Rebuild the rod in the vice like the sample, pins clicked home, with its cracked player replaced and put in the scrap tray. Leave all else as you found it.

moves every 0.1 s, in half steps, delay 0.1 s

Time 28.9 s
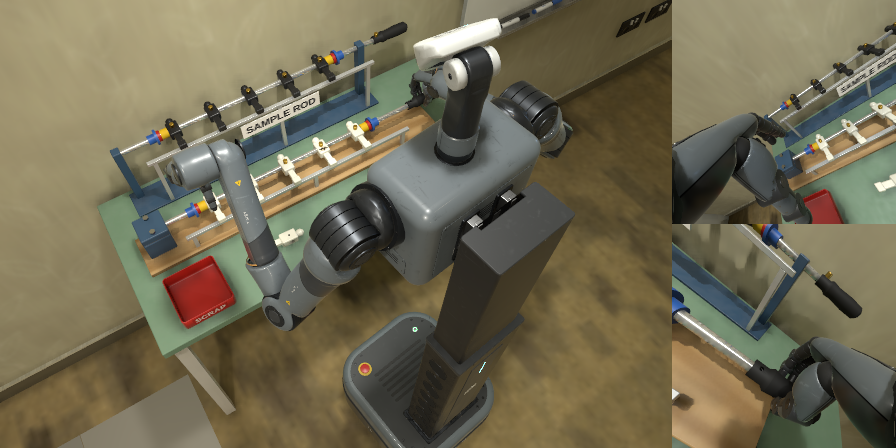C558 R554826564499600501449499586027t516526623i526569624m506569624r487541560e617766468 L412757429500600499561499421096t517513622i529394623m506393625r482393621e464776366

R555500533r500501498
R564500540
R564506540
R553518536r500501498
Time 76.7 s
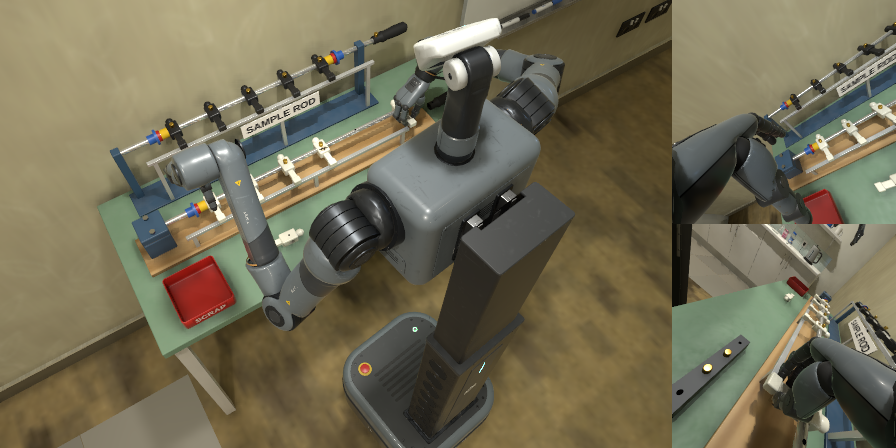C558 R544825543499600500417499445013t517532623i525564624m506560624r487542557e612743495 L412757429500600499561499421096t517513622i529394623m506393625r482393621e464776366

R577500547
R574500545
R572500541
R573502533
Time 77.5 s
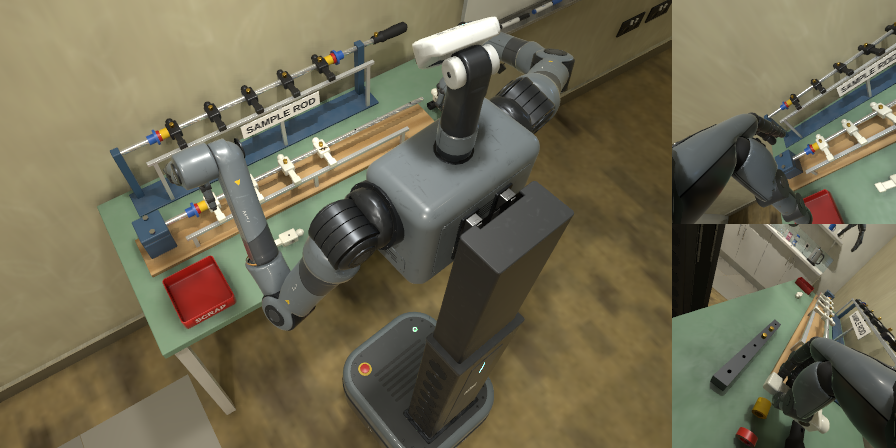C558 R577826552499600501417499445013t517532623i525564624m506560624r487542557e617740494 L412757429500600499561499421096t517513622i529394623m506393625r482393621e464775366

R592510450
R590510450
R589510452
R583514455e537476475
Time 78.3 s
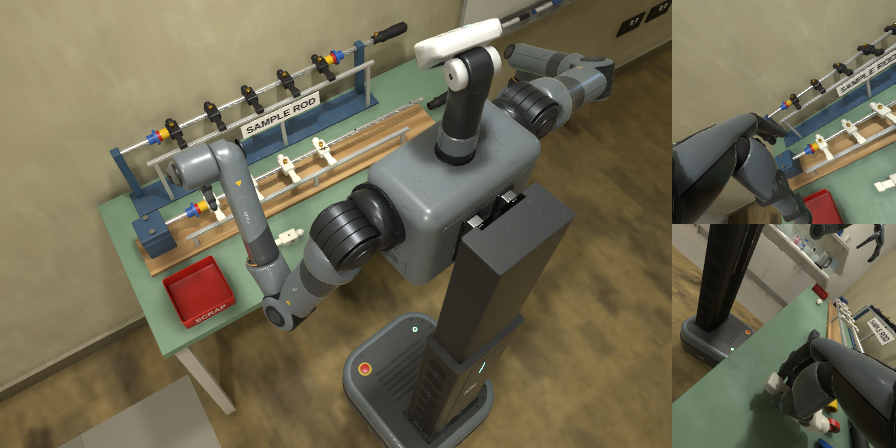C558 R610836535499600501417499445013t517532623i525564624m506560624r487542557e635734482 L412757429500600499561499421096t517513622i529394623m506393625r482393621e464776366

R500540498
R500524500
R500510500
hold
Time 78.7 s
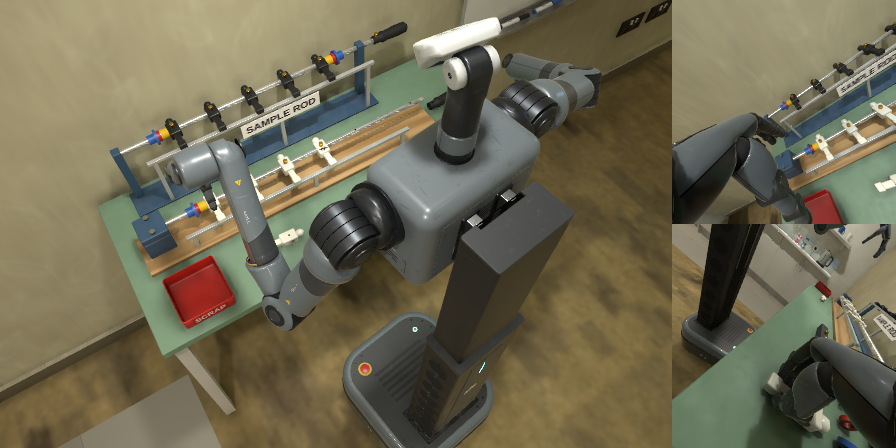C558 R610844535499600500417499445013t517532623i525564624m506560624r486543556e630742482 L412757429500600499561499421096t517513622i529394623m506393625r482393621e464776366

hold
hold
hold
hold
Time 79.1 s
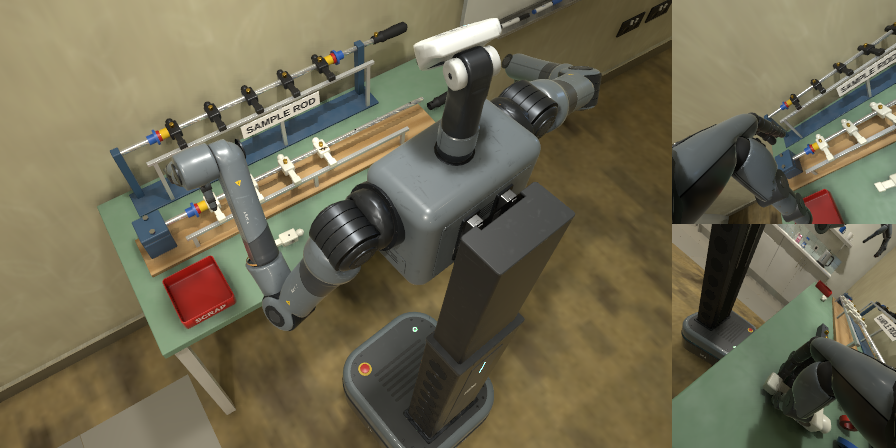C558 R610844535499600501417499445013t517532623i525564624m506560624r486543556e630742482 L412757429500600499561499421096t517513622i529394623m506393625r482393621e464776366

Rt502515496i499492498m500492497
Rt500501500i500499500m500499500
Rt500499500i500501500m500501500
Rt500499500i500502500m500502500
Rt500499500i500502500m500502500
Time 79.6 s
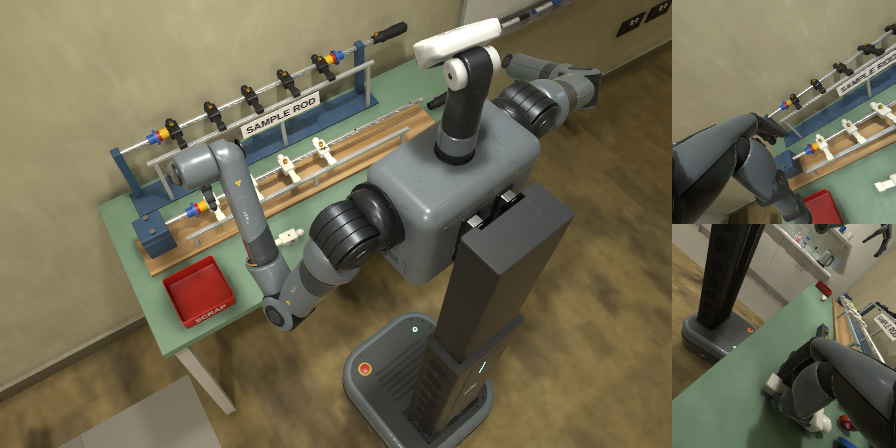C558 R610844535499600501417499445016t516530624i525564625m506561625r486543556e630742482 L412757429500600499561499421096t517513622i529394623m506393625r482393621e464776366

Rt500498500i500503500m500503500
Rt500497499i500503500m500503500
Rm500504500r500499501
Rt500498500i500501500r500499505
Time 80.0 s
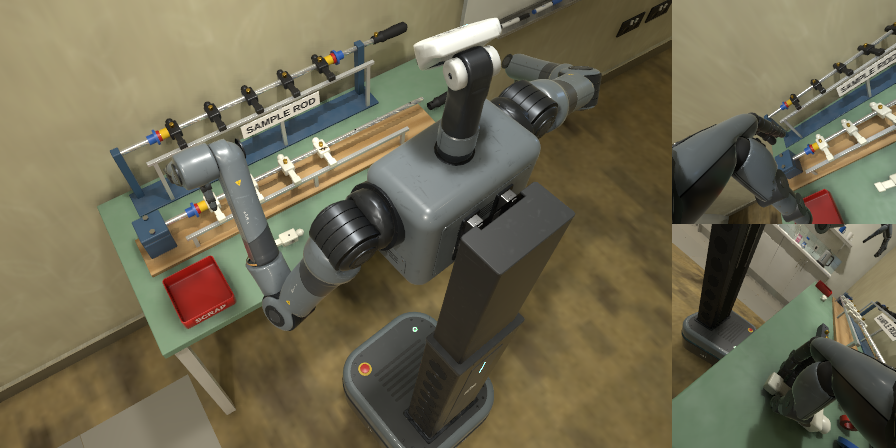C558 R610844535499600501417499445022t516528623i525568625m506564624r486543556e630742482 L412757429500600499561499421096t517513622i529394623m506393625r482393621e464776366

Ri500499500m500502500r500497506
R500488500r500498507
R498468500m500501500r500499505
R479456497t500504500i500496500m500497500r500500505
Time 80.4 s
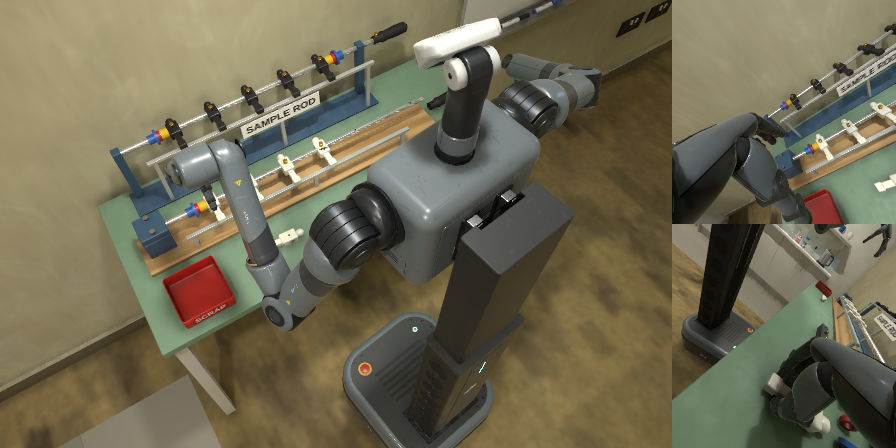C558 R610843535499600501417499445025t516526623i525568625m506567624r487540562e631741482 L412757429500600499561499421096t517513622i529394623m506393625r482393621e464776366

R453460492t501506499i500498499m500497499r500500502
R426470489498502502500t500501500i500499500m500498500r500500502
R406478488t501504499i500498499m500498499r500500501e501482508
R397482487t501510497i500494499m500495498r500500498
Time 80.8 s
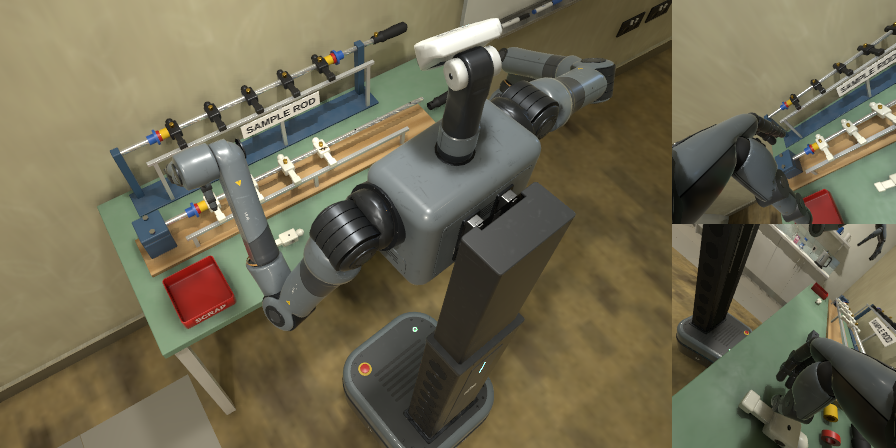C558 R601835533499600500416499445019t517530623i525565624m506564624r487540566e635735481 L412757429500600499561499421096t517513622i529394623m506393625r482393621e464776366

R395482485t500499500i500501500m500501500r500500499
R395484485498502502500t500504499i500499500m500498500r500500499
R393482486t499494502i500502501m500502502r500500501
R393482486t500501500i500499500m500499500
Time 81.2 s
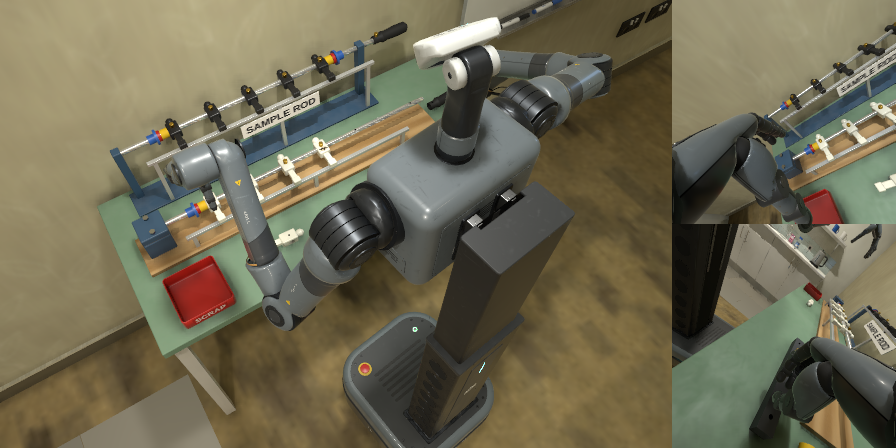C558 R579831530498600500416499446014t517533622i525564624m506563624r487540565e633734484 L412757429500600499561499421096t517513622i529394623m506393625r482393621e464775366

R393482486498500502500t501506499i500496500m500497499r500500498
R393484486t500498501i500501500m500501500r500500501e468516520
R393484484500502502500m500502501r500500501e467516522
R393482486500502502500e462520521
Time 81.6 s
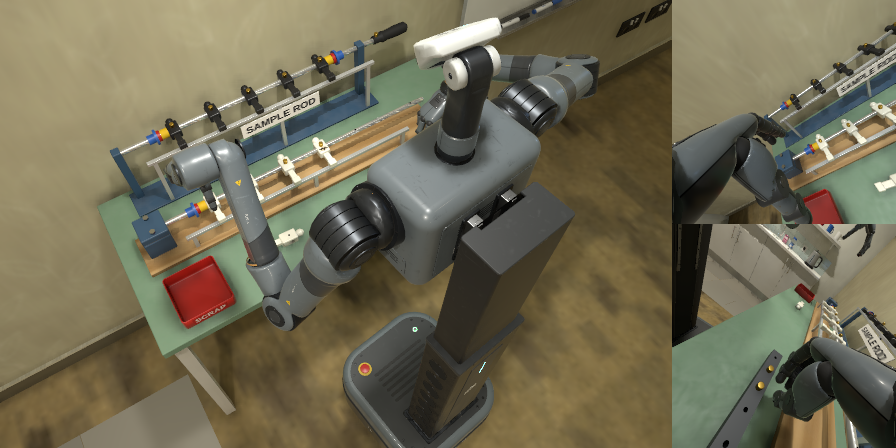C558 R555827527498600498416497446009t517536622i525561624m506561623r487540565e628737487 L412757429500600499561499421096t517513622i529394623m506393625r482393621e464775366

R393482486e456524520
R395482485501500504500e452524520
R393484486501502504500t500499500e448524519
R393484486
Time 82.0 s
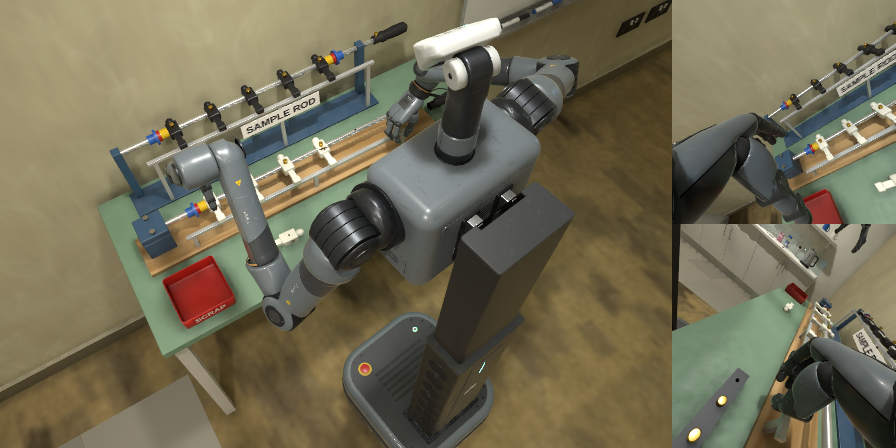C558 R533824524496600498415496447017t517530624i525564624m506564625r487540567e618742492 L412757429500600499561499421096t517513622i529394623m506393625r482393621e464776366

R397482485
R395482485498500502500
R393482486
R395484485500502502500
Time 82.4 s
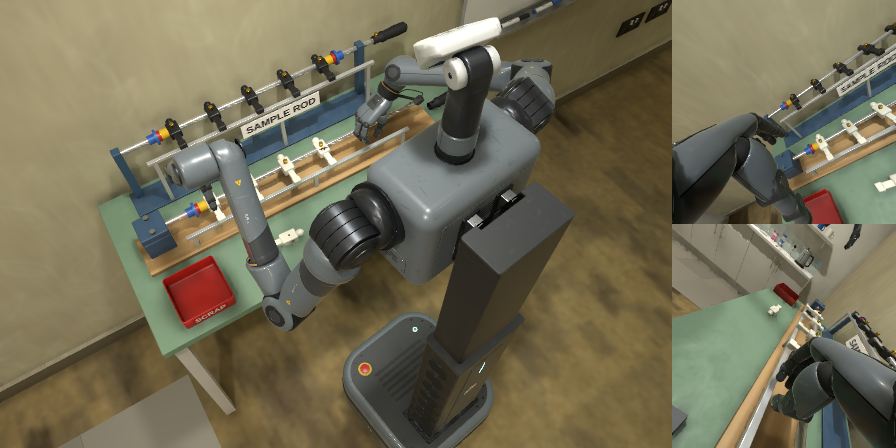C558 R509820521495600497415495448018t517530623i525565624m506564625r487540567e604747496 L412757429500600499561499421096t517513622i529394623m506393625r482393621e464775366

R393482486
R399484485
R405484486500500502500
R426488489e438498504
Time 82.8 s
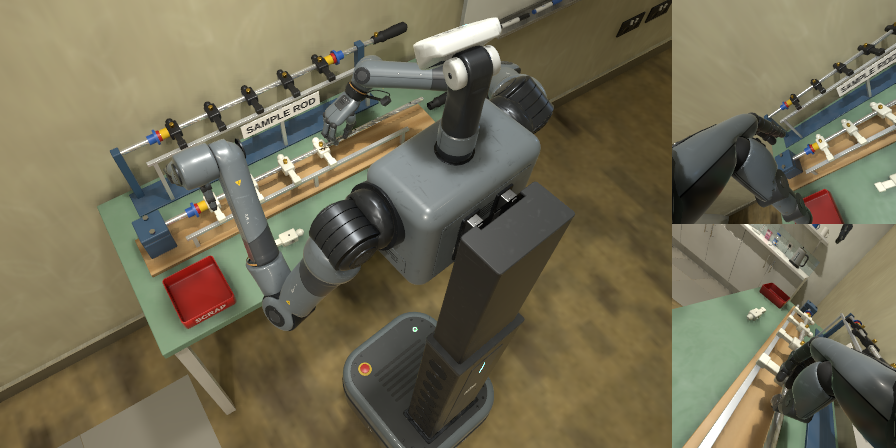C558 R487816518495600497415494448018t517530623i525565624m506564625r487540567e587750498 L412757429500600499561499421096t517513622i529394623m506393625r482393621e464775366

R451494492500502502500e460496503
R475500497
hold
hold
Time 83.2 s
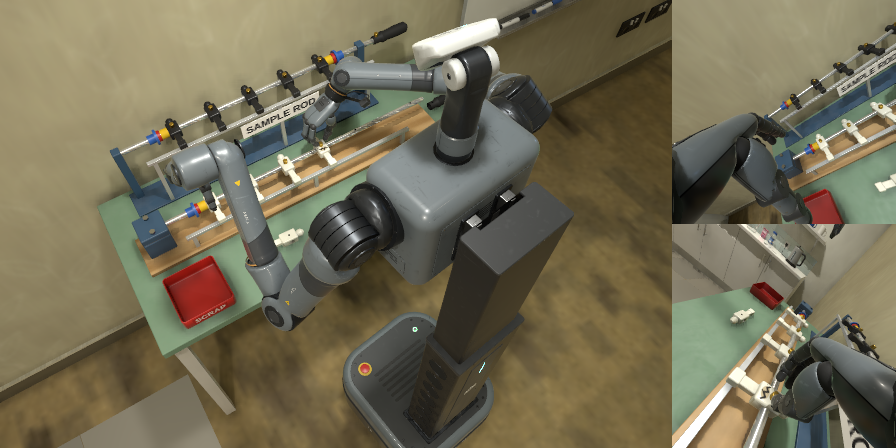C558 R475815516494600497414493449018t517530623i525565624m506564625r487540567e577750498 L412757429500600499561499421096t517513622i529394623m506393625r482393621e464776366

R502500500
hold
hold
R502510500
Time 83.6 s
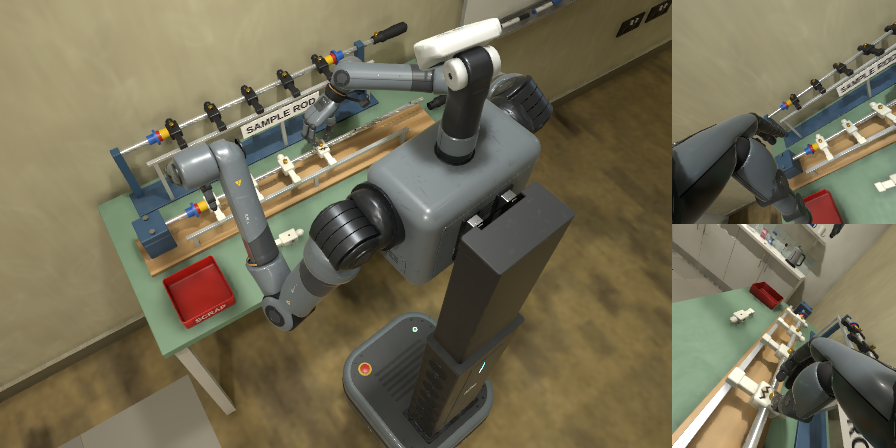C558 R475815516494600497414493449018t517530623i525565624m506564625r487540567e577750498 L412757429500600499561499421096t517513622i529394623m506393625r482393621e464776366

R506520501500500502500
R506524501
R504520501t500503500i500499500m500497500
R500512500t500505500i500497500m500495500
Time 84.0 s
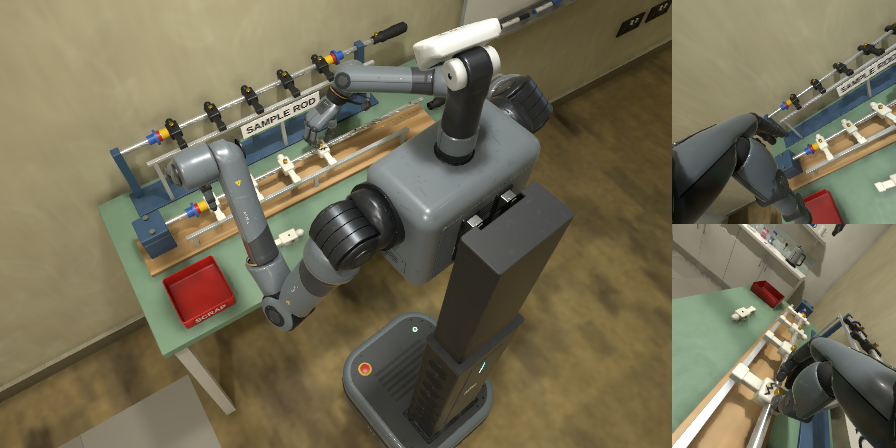C558 R476818516493600497414492449018t517530623i525565624m506564625r487540567e577751497 L412757429500600499561499421096t517513622i529394623m506393625r482393621e464776366

Rm500495500
R498502498t500505500i500497500m500495500
Rt501500500i500497500m500495500
Ri500497501m500497500
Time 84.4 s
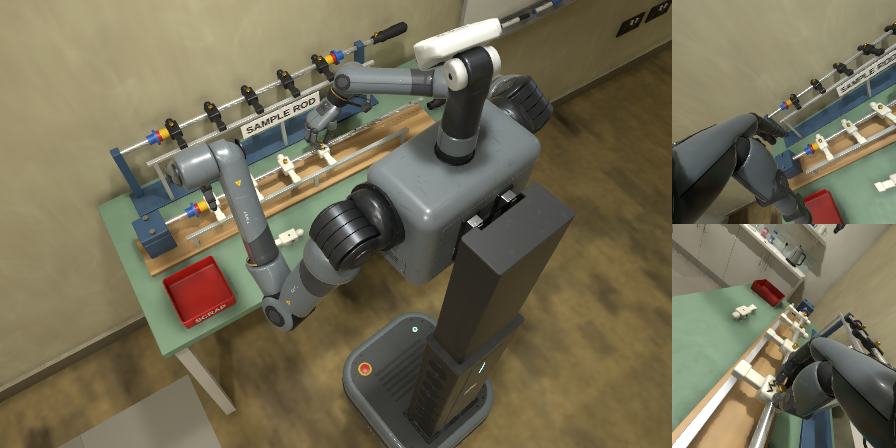C558 R476820516493600497414492449010t517533624i525561624m506558625r487540567e576752497 L412757429500600499561499421096t517513622i529394623m506393625r482393621e464776366

Ri500496501m500500499
Ri500495500
Rt500501500i499493500m500501500
Rt500506498i500496498m500498499
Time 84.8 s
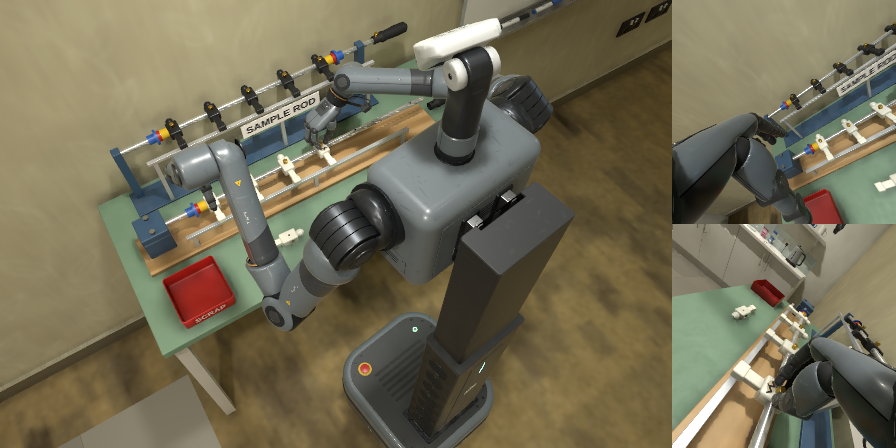C558 R475820516493600497414492449009t517532624i524557625m506558624r487540567e576752497 L412757429500600499561499421096t517513622i529394623m506393625r482393621e464776366

Rt502518494i499492496m500492497r500500498
Rt503529488i499487493m500487493r500500497
Rt504532486i499485493m500486493
Rr500500497
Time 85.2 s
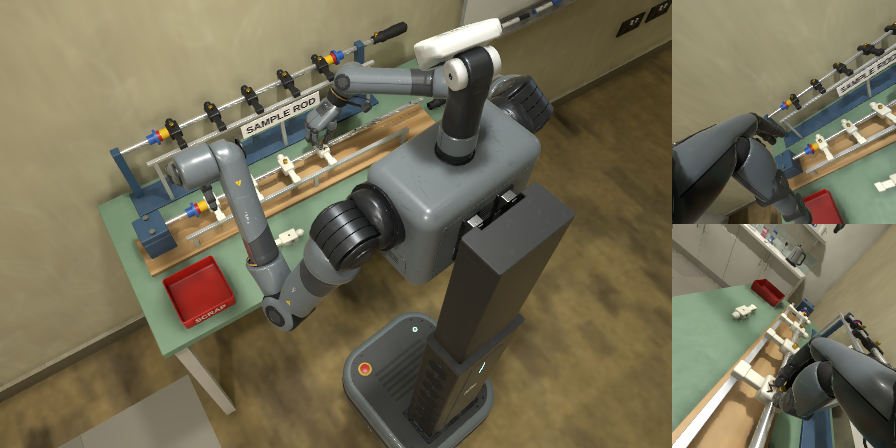C558 R476820516493600497414493449005t516534623i524554624m506556624r487540564e576752497 L412757429500600499561499421096t517513622i529394623m506393625r482393621e464776366

R498494498r500500497
R498484498
R498476498r500500497
R498470498
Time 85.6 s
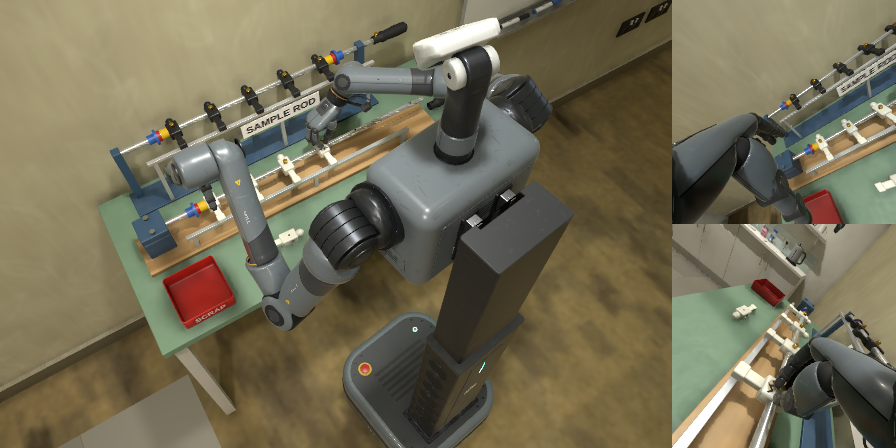C558 R476819516494600497414493449001t516537623i524553623m506556624r487540561e577751497 L412757429500600499561499421096t517513622i529394623m506393625r482393621e464776366

Rt505529487i499485494m500484492r500500497
hold
hold
Rt504528487m500484491r500501499
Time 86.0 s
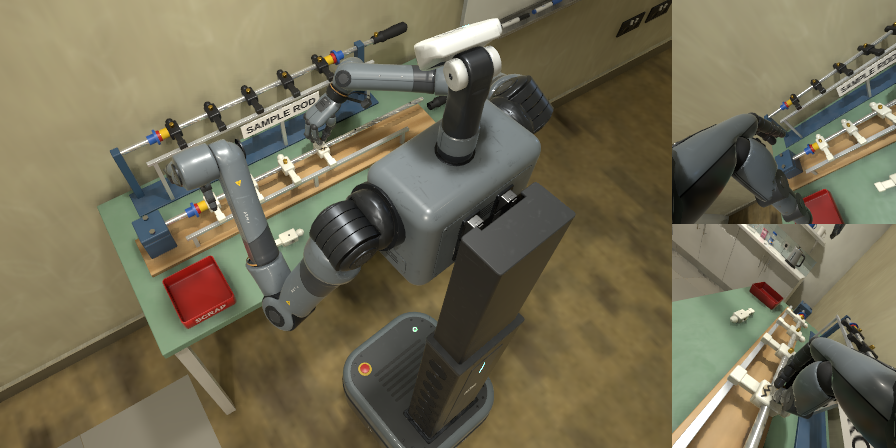C558 R476815516493600497414492449001t516538623i524553624m506556625r487540558e578750498 L412757428500600499561500421096t517513622i529394623m506393625r482393621e464776366

hold
hold
R502502500i499485493r500501499
R502504500
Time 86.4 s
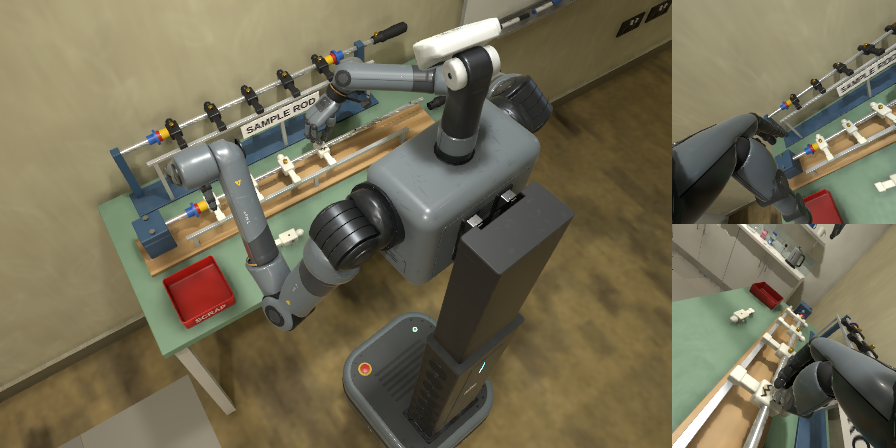C558 R476816516493600497414492449001t516537623i524553624m506556625r487541557e578750498 L412757429500600499561499421096t517513622i529394623m506393625r482393621e464776366

hold
hold
hold
R502490500t503523490i499488494m500487493r500501500
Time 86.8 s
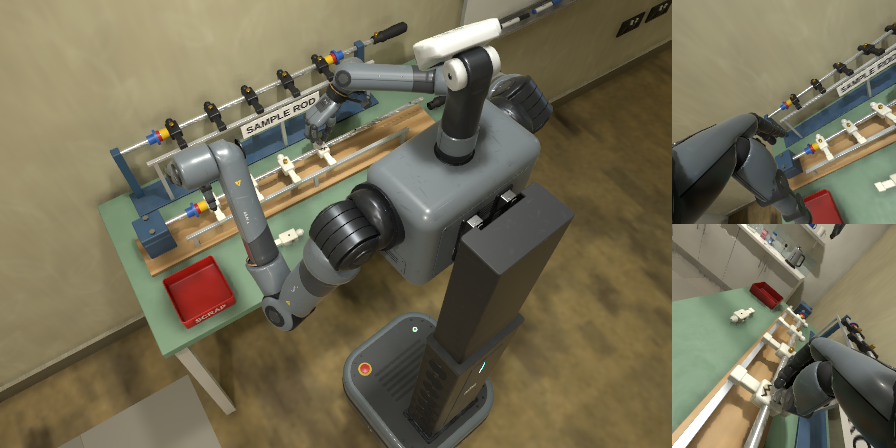C558 R476816516493600497414492449001t516537623i524553624m506556625r487542557e578750498 L412757429500600499561499421096t517513622i529394623m506393625r482393621e464776366

R504480499t503520492i499489495m500488494
R516482500t503517494i499491496m500489495
R534492498500500498500t502515495i499492497m500490495
R562502494t502515495m500491496
